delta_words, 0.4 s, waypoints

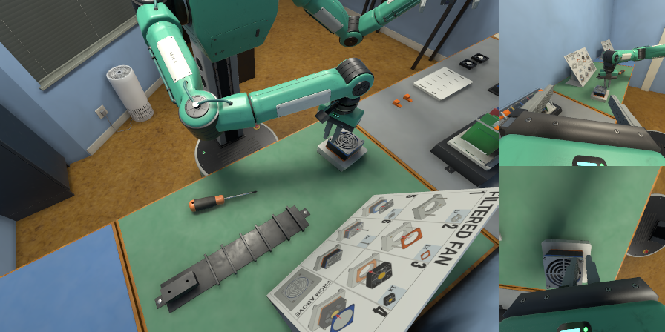R 234 552 481, 0 100 0, -77 0 64, 16. L 558 306 751, -43 18 -88, -85 23 47, 110. Base. Camera 630, -3 83 56, 100 4 0

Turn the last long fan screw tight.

R right 1 ccw 56 tipright 1 L right 0 tipaway 0 B500500500
